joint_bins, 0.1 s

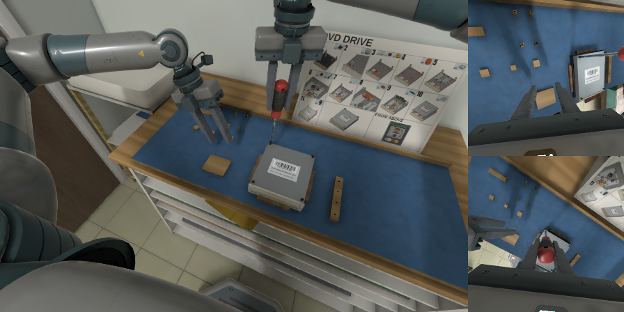R joints 106 3 -88 84 -74 95 -120, 564 97 200, 0 -2 -100, 38 -93 2, 33. L joints 93 63 -92 120 -75 71 54, 506 239 78, -1 -40 -92, -2 -92 40, 50. Torso joints 590. Camera 126 32 510, 59 25 -77, 39 -92 0

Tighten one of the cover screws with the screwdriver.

132 128 123 127 133 124 169 45 128 128 128 128 128 128 128 100 128
